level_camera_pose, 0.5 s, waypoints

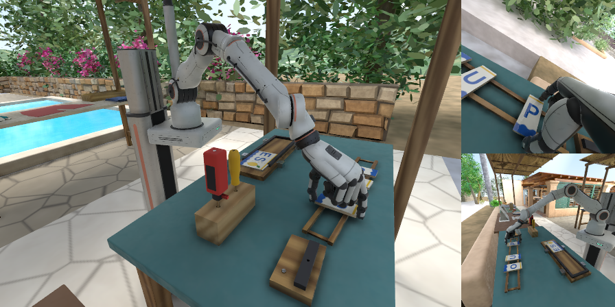R 277 386 521, 5 100 5, 77 -1 -64, 68, tips 21 8 177, 21 133 179, 9 62 98, -14 57 88, -30 57 79. Base. Camera 419, -1 39 92, 100 4 0
R569596380505600505577499436068t500500500i500500500m500500500r500500500l500500500 B500500500

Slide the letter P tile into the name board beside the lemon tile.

R553587395503600503579499438053t501531497i501469500m500500492r499502492l500502494
